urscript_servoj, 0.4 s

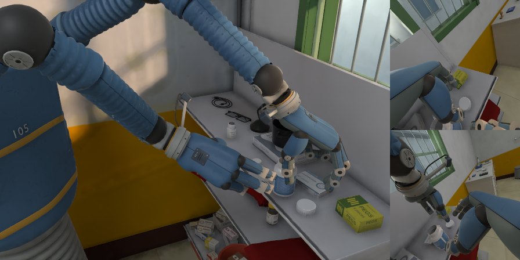R joints 116 -12 43 95 36 56 20, 766 223 132, 47 67 -57, 82 -57 0, 94, tips 27 15 198, 42 135 200, 11 135 199, -19 65 106. L joints 122 2 8 70 -47 -23 53, 918 267 110, -2 1 -100, -97 -24 2, 80, tips 27 -22 198, 41 -128 200, 11 -128 200, -18 -64 107. Torso joints 367. Camera 967 -630 710, -36 81 -46, 92 40 -2
servoj([2.0226, -0.2085, 0.7548, 1.6558, 0.6358, 0.9725, 0.3420]) # right
rq_move(99) # right
set_thumb([0.027, 0.015, 0.198]) # right
set_index([0.042, 0.135, 0.200]) # right
set_middle([0.011, 0.135, 0.199]) # right
set_ring([-0.019, 0.065, 0.106]) # right
servoj([2.1357, 0.0383, 0.1435, 1.2173, -0.8186, -0.4071, 0.9208]) # left
rq_move(122) # left
set_thumb([0.027, -0.022, 0.198]) # left
set_index([0.041, -0.128, 0.200]) # left
set_middle([0.011, -0.128, 0.200]) # left
set_ring([-0.018, -0.064, 0.107]) # left
set_torso([0.367])

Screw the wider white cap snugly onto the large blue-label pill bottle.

servoj([2.0212, -0.2096, 0.7547, 1.6525, 0.6369, 0.9709, 0.3409]) # right
rq_move(98) # right
set_ring([-0.019, 0.064, 0.106]) # right
servoj([2.1373, 0.0332, 0.1264, 1.2261, -0.8245, -0.3755, 0.9410]) # left
rq_move(121) # left
set_thumb([0.027, -0.021, 0.198]) # left
